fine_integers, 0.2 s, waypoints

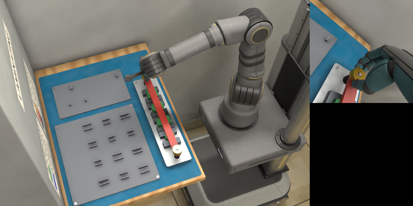R 369 -152 879, 1 -1 -100, -20 -98 1, 20, tips 8 24 104, 20 55 104, 4 57 105. Base. Camera 614 655 1980, -18 -52 -83, -94 33 0
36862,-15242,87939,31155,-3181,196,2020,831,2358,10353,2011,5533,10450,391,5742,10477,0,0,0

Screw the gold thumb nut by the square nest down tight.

36798,-15354,87906,31362,-1492,16,2175,823,2249,10356,2002,5635,10451,349,5847,10488,46,-73,6
